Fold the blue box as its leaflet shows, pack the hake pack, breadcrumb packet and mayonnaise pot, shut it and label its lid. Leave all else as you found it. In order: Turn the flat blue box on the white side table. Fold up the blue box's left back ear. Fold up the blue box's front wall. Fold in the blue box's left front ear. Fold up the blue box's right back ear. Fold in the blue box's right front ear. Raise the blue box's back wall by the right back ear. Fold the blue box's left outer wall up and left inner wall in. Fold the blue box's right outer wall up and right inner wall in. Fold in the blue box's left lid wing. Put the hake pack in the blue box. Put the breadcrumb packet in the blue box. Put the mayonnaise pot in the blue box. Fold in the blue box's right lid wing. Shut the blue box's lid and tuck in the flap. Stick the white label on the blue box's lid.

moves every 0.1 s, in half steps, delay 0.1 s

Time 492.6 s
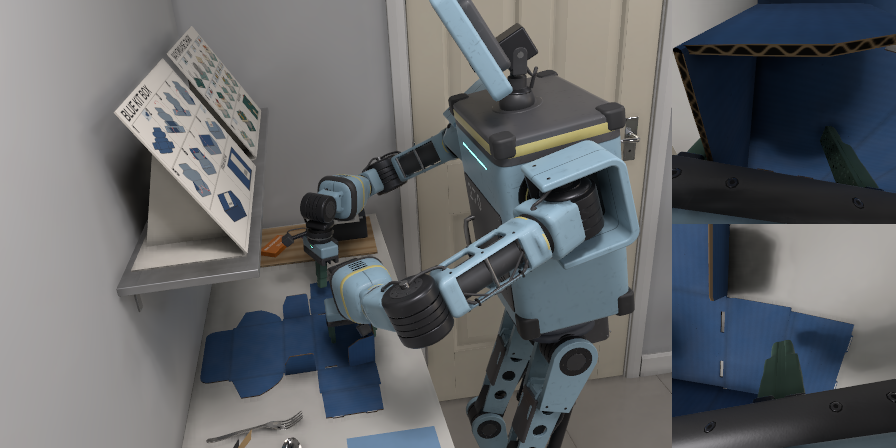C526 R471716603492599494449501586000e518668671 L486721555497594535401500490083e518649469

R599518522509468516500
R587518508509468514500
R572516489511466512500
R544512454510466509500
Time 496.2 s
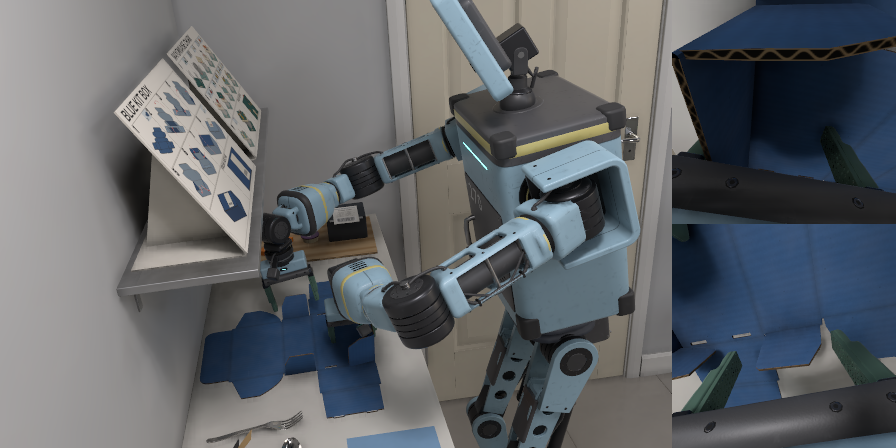C526 R453715583514599502402514488096e499654637 L485721555496594535401499490083e518650469

R513498504
R510490501
R513486501
R520482502
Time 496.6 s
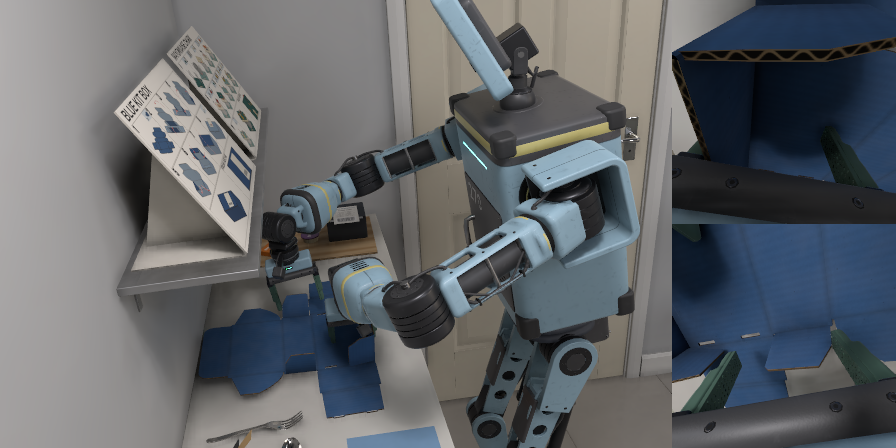C526 R455714583513599502402513488097e500654640 L485722555495594535401499490083e518649469

R526478504
R531480504
R534480504
R537484504
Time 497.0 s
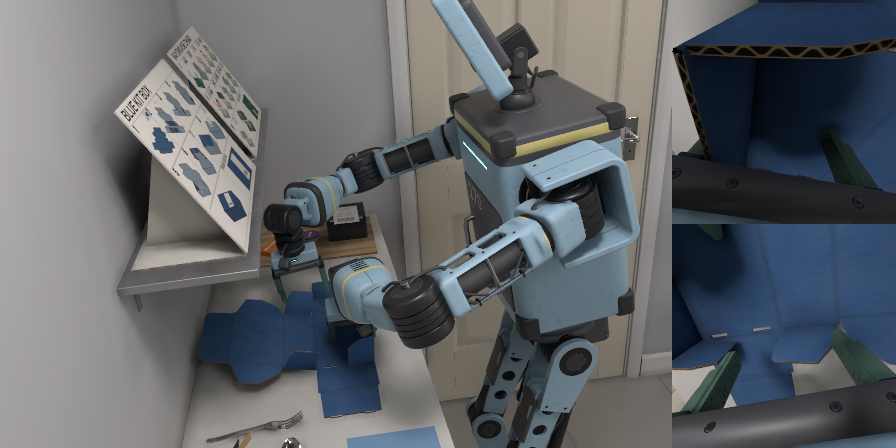C526 R460709584512599502401512488097e500654644 L485722555495594535401499490083e519649469

R539490505
R539496505500500497500
R536504505500500500490
R533512505500500503500
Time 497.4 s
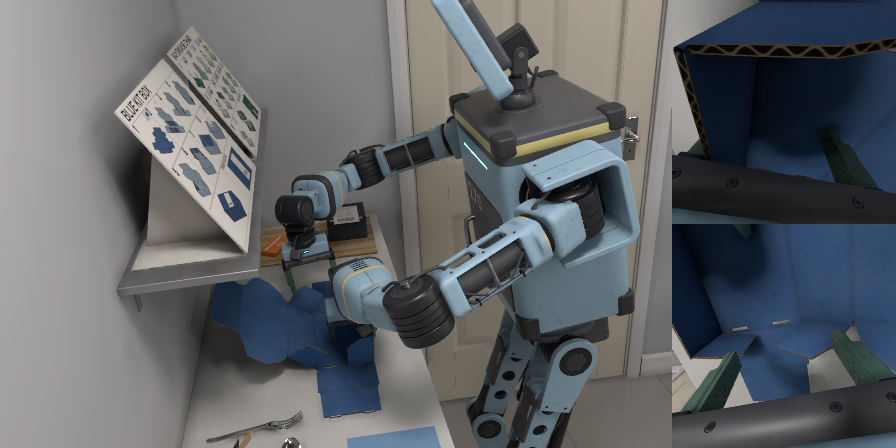C526 R467705584510599501401510488097e502654649 L485722555495594535401499490083e518649469

R531520504499500507480
R530526505498500509500
R527532506500498506489
R519534503500498500500
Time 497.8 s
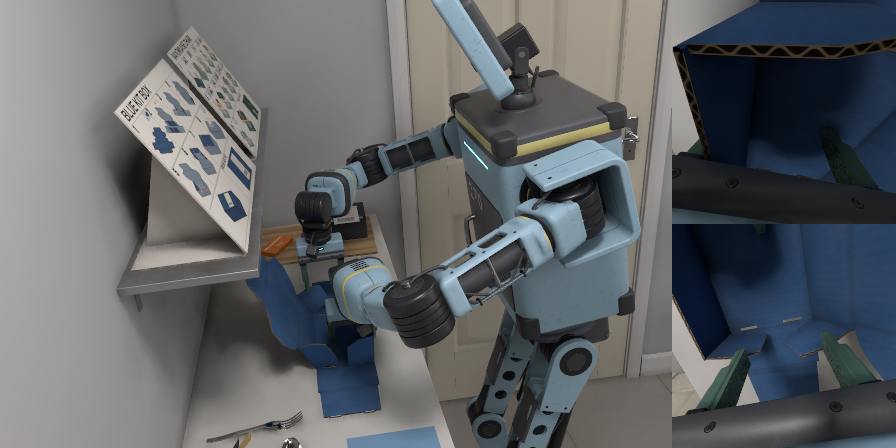C526 R473705585499600500401499488069e505656656 L485722555495594535401499490083e519649469

R509534502500500494500
R503532503 L503526500
hold
hold
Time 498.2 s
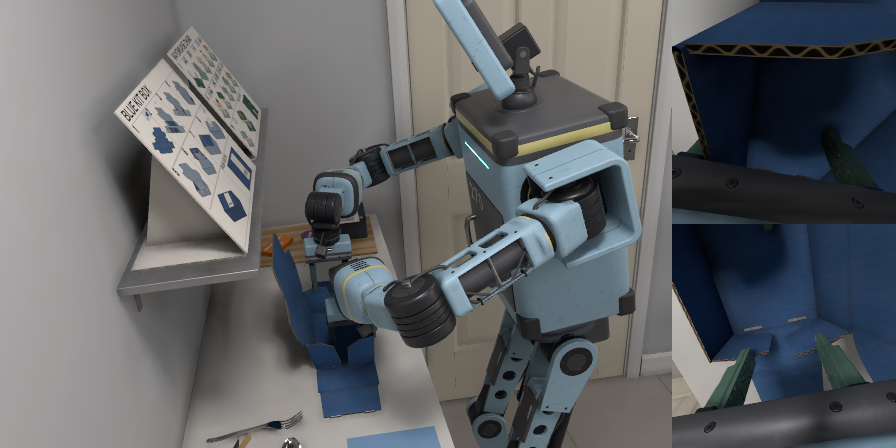C526 R475706585496600500401496488065e505656657 L486722555495594535401498490084e519649469

R506532503
R509532502501500490492
R511532502
R511530502
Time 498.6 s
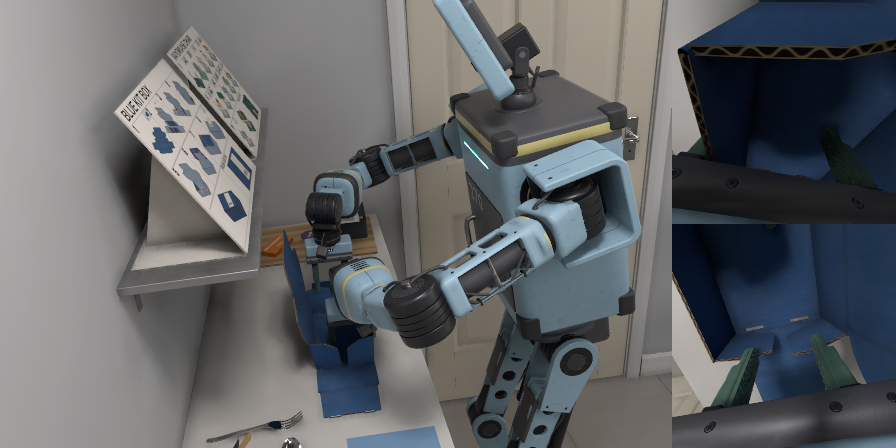C526 R476707585497600500401497488056e505656657 L485722555495594535401498490083e518650469

R510530504
R509528502
hold
hold
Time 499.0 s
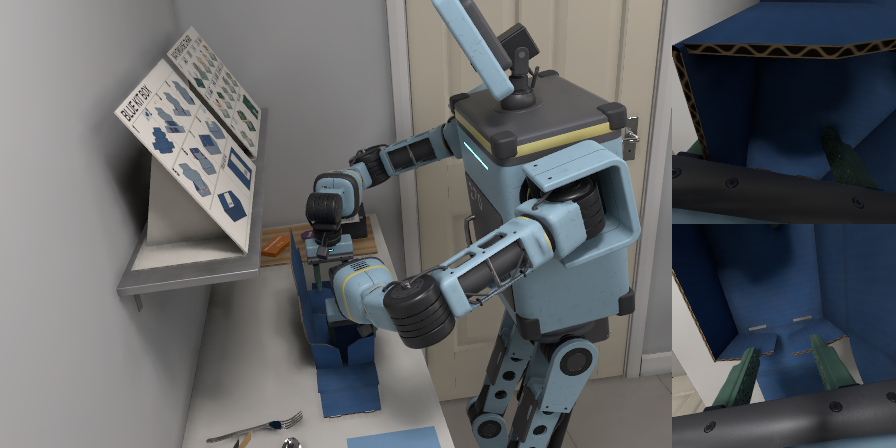C526 R476707585498600500401498488055e505657657 L486722555495594535401498490084e518650469

R506528503501500496496 L503502500499502489512
L501474499
R506528503 L495434493
L496406486500504497500
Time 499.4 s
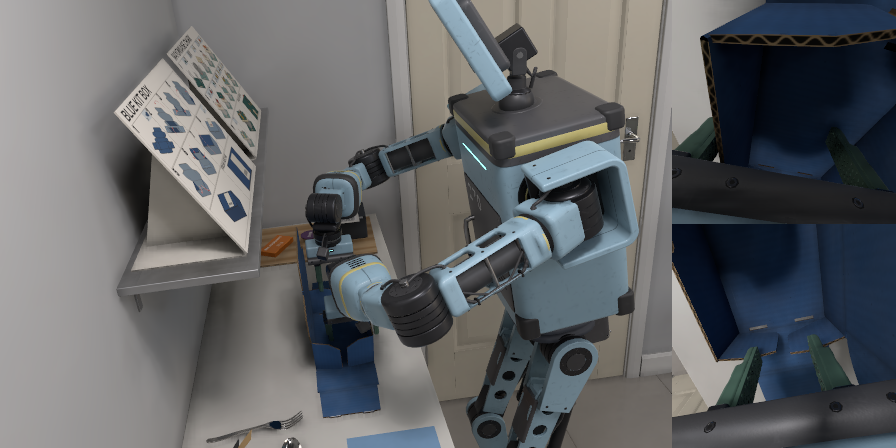C526 R477707585499600500401499488050e505657657 L486715555498594534400502491096e518646467

L498408472497510500500
L499424459496518502500
L497456449493526505500
L497484441491530508460
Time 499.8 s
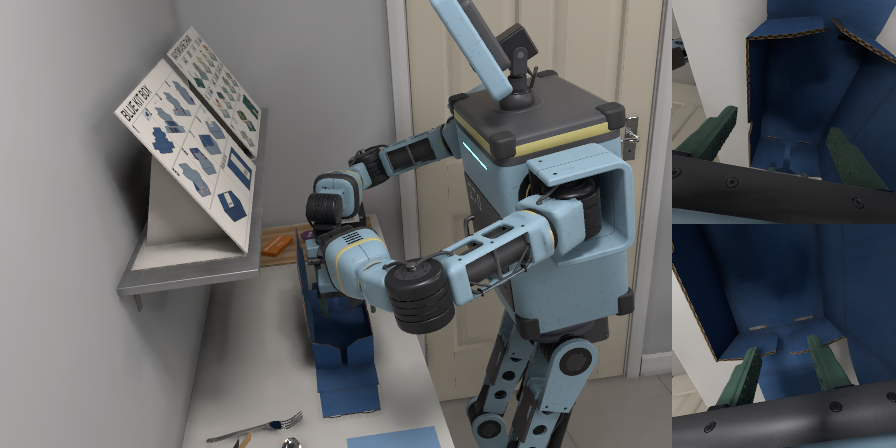C526 R477707585498600500401498488050e505657657 L485698546500595531400499503096e520636461

L498498439491532508460e517480469
L498502439491532508460
L497504438489532509461
L495502439489534509500
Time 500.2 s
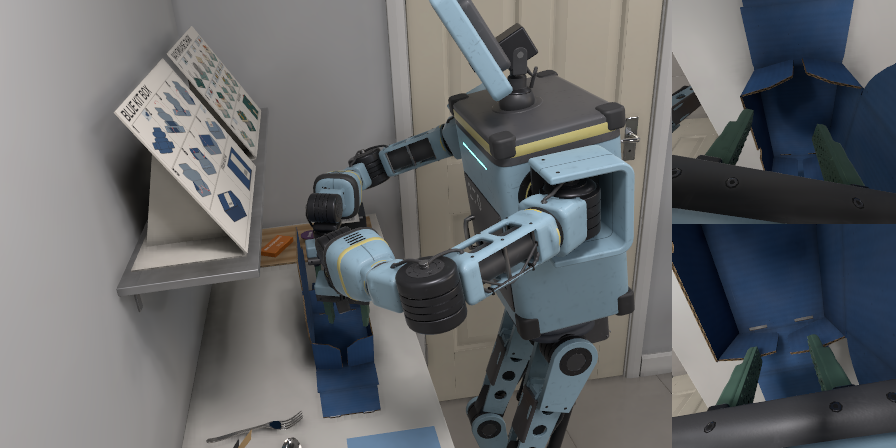C526 R477707585498600500401498488050e505657657 L485697532500597524404493528050e524633454

L497504441491534508500
L497508444489534506500
L499510448490534505500
L497510452492534503500
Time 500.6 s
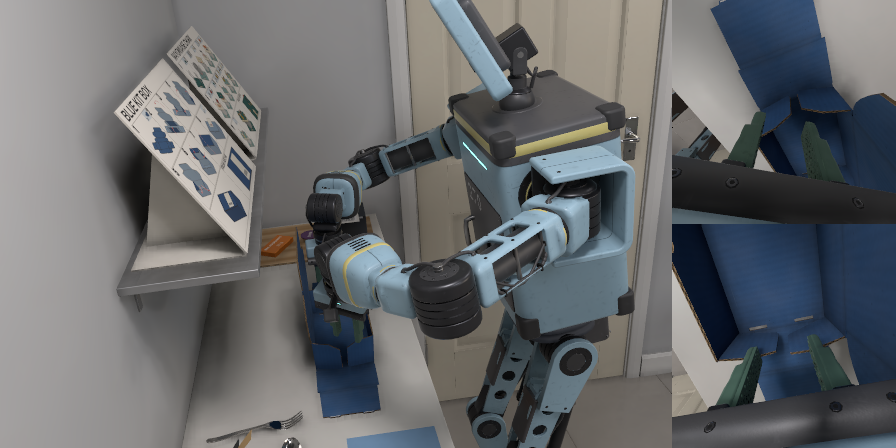C526 R477707585498600500401498488050e505657657 L485698520499599517415490552040e528632448

L498514455492534503500
L498516458492534503460
L499516459492534500500
L499516459492534500500
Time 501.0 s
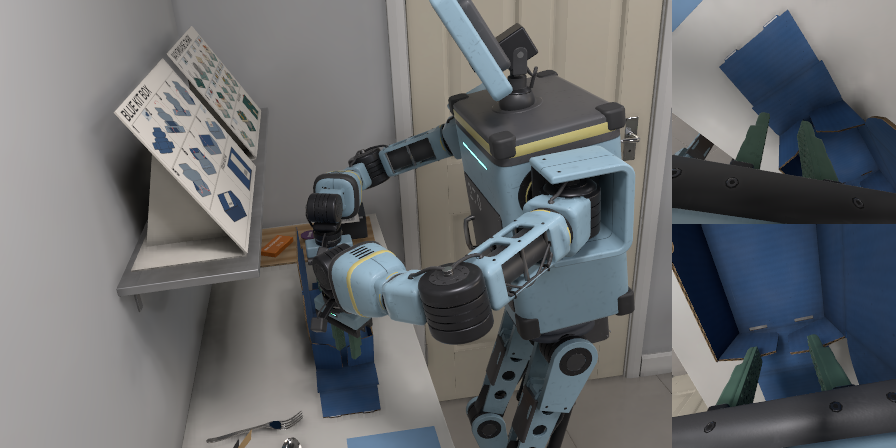C526 R477707585498600500401498488050e505657657 L485700512500599512429492570024e531632446

L498518460492534500500
L496518459492534500500
L496516459492536500500
L499516459493536502500e509494490
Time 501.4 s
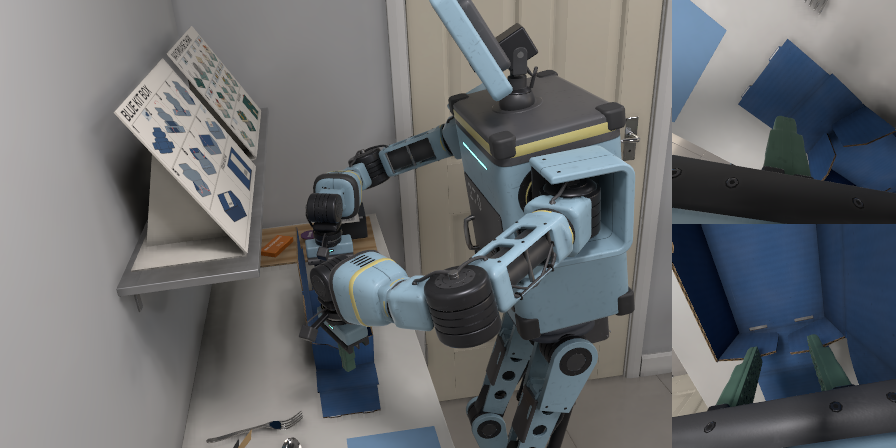C526 R477707585498600500401498488050e505657657 L485703503502600505450497587000e533632444

L499516459493534502500
L496516459492534500500
L495520458492534500500
L498532458492532500500
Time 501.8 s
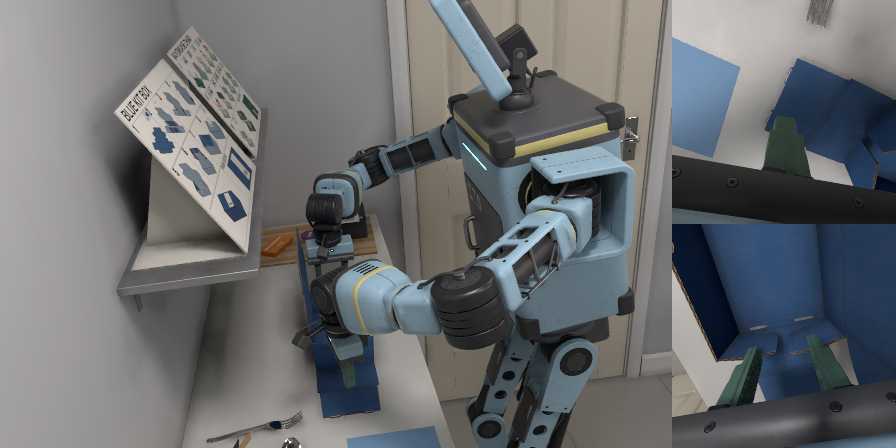C526 R477707585498600500401499488050e505657657 L484707494501600499475502597000e535631441

L498558463489524501500
L500580473487514499500
L501570487490506499500
L498544496
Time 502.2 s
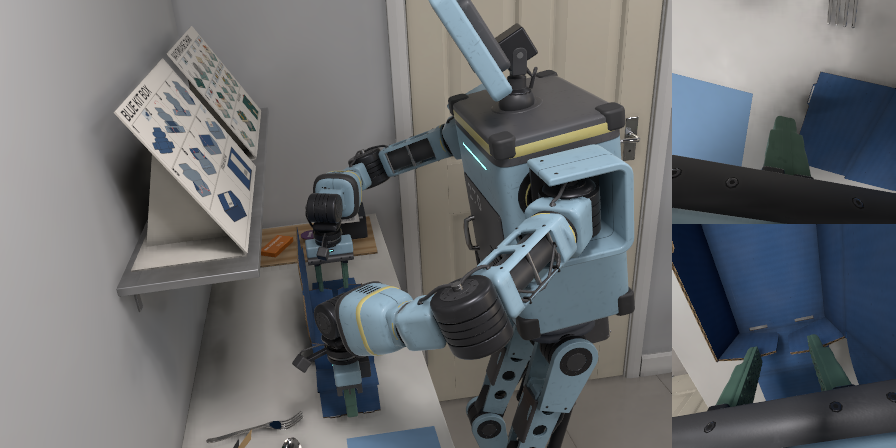C526 R477707585499600500401499488050e505657657 L485720486501600490491510599000e536636442

L496520502
L499508501
hold
hold
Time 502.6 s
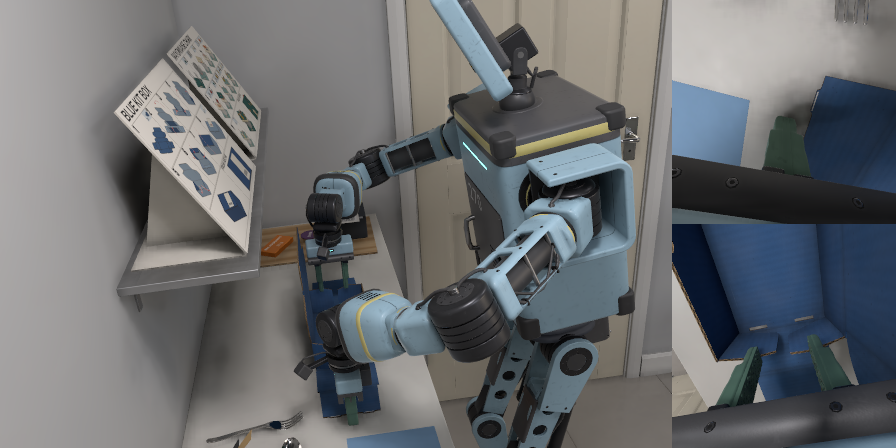C526 R476707585499600500401499488050e505657657 L484723486500599489491511599000e535638443

L496504507
L492500515501502499500
L491500525
L494498524
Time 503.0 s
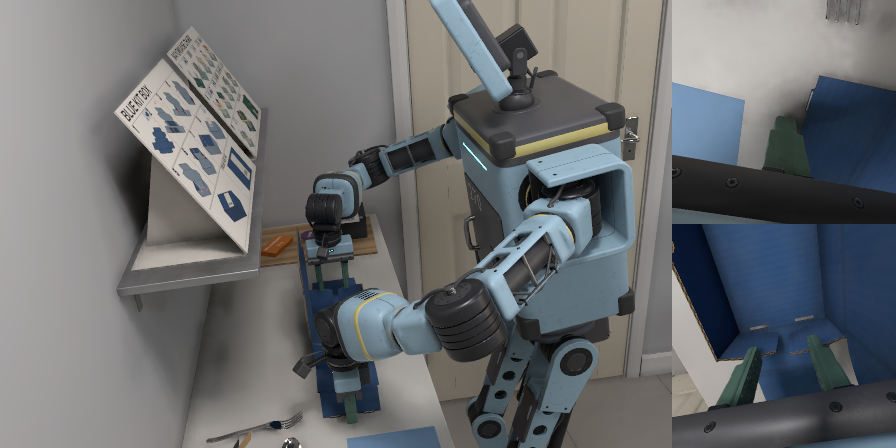C526 R477707585499600500401499488050e505657657 L484723489501599490492510599000e533638444

L497492516
L498486509
L496478510501500501500
L496470513
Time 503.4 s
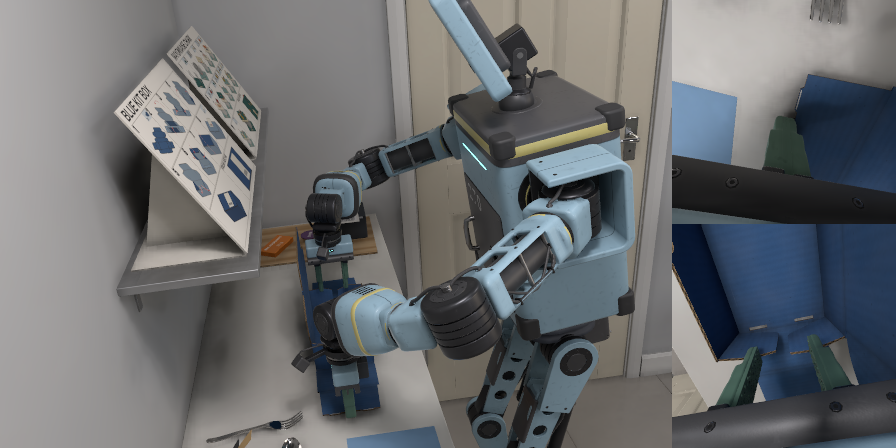C526 R477707585499600501401499488050e505657657 L483720490501599489491511599000e532637445

L497466519
L496464523
L496464529e491478508
L495466533
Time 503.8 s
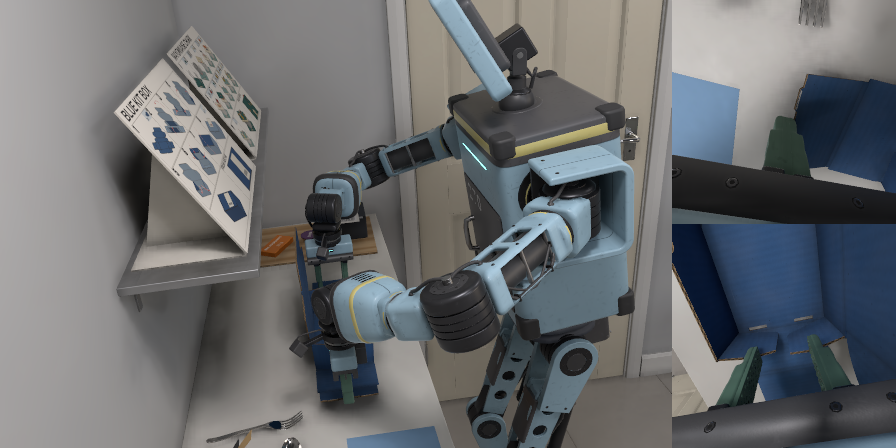C526 R476707585499600501401499488050e505657657 L483713493501599489491511599000e532635445

L495470539507500501500
L494476546516500501500
L493484553523500502500
L493492556530500503500
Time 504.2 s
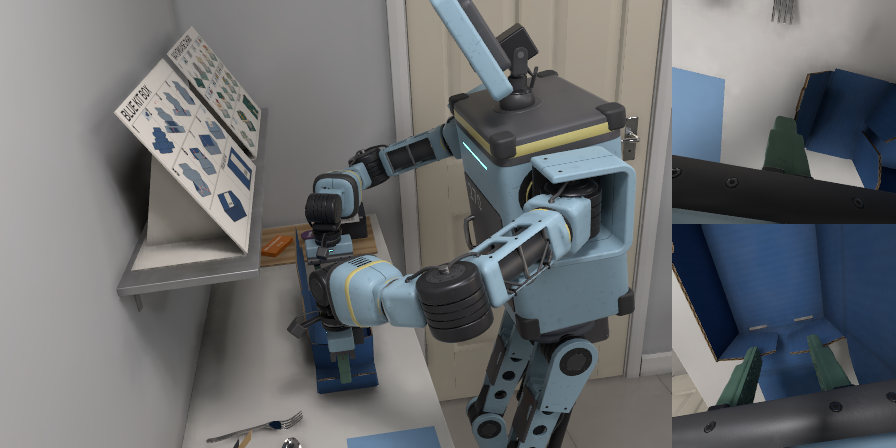C526 R476707585499600500401499488050e505657657 L482706500500600496492504600000e530631446

L493500556533500502500
L494510548530500503500
L498524523520500502500
L500538494513500501500
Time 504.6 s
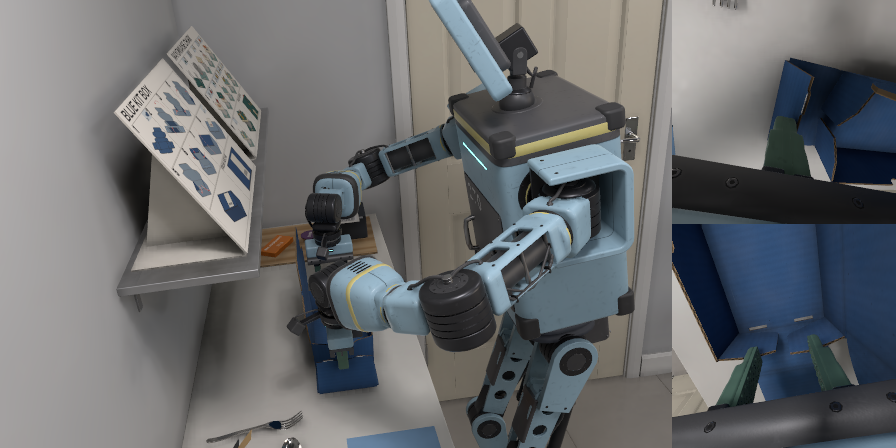C526 R476707585499600500401499488050e505657657 L482708511498598518492482598000e532636445

L499550480
L500556479499500499500
L501552487496500499500
L500544497494500500500
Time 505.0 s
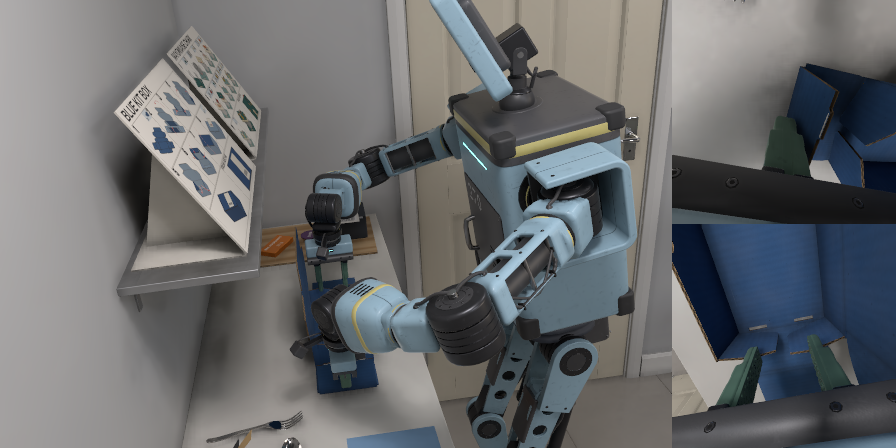C526 R476707585499600500401499488050e505657657 L482718507498598519492481598000e534640444

L499526501
L499508501
hold
hold
L497500506
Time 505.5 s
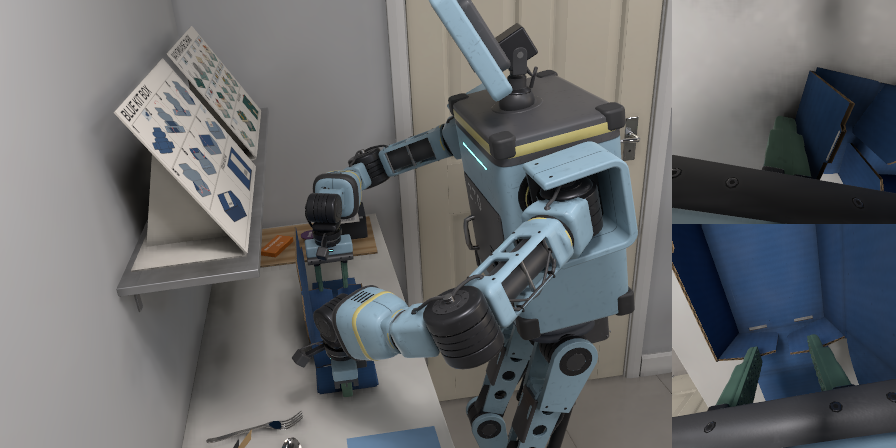C526 R476707585499600500401499488050e505657657 L482722507498598517492483598000e533642445

L498496511
L496482513
L497466516
L496456523497500500500e486472509
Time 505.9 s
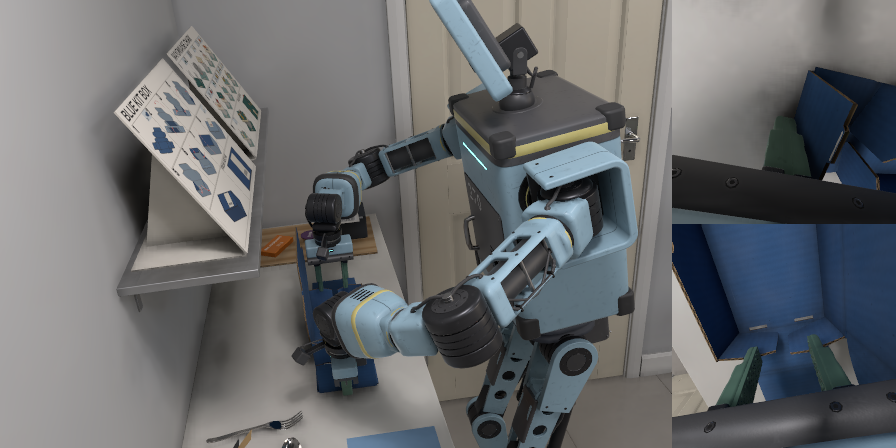C526 R477707585499600501401499488050e505657657 L482721507498599516492483598000e533642446

L497454530490500499500
L495454539486500498500
L495460547486500498500
L494466551487502499500
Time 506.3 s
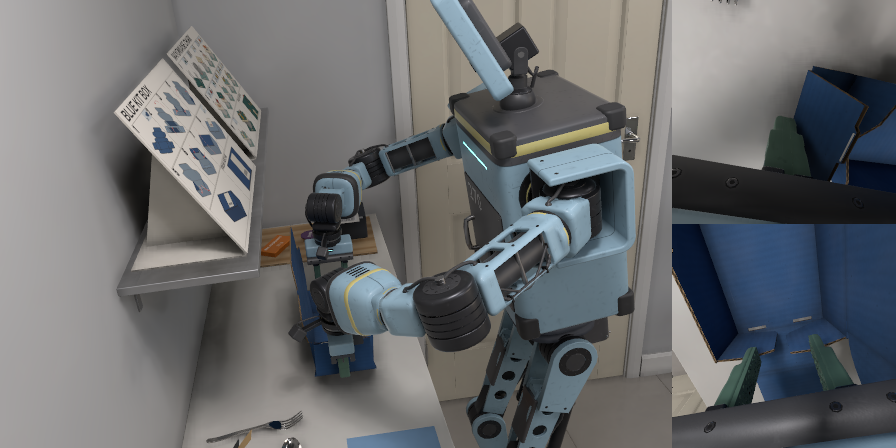C526 R476707585498600501401498488050e505656657 L481709512499600507491493599000e526634451

L494476551489502501500
L495486544492500512500
L496490531496500526520
L492480517498500533500
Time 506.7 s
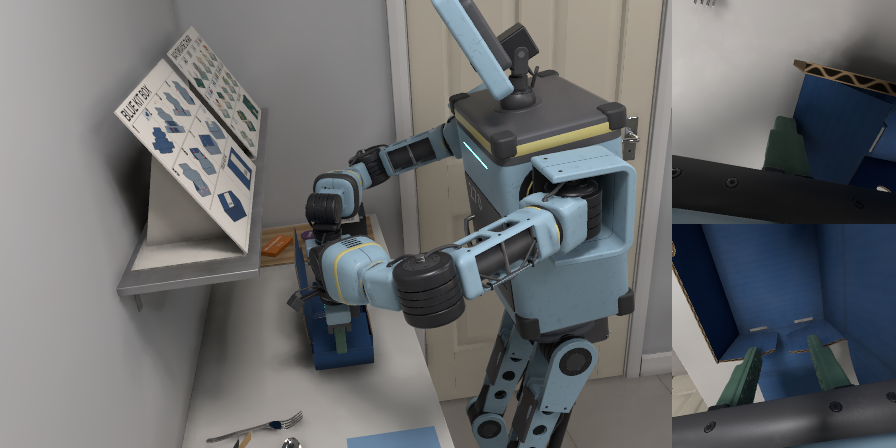C526 R477707585499600500401499488050e505657657 L481703521493600499491500600000e522631457

L491466508498500533539
L488464508499500531500
L486472512499500531530
L486490522498500533500
